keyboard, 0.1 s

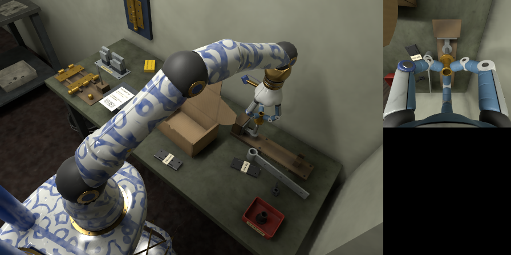R 266 673 599, 1 100 0, 94 -1 34, 15, tips 0 -16 132, 13 7 132, -13 7 132. Base. Camera 810, 3 78 63, 100 -4 0

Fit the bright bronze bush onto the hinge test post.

> f4 x15
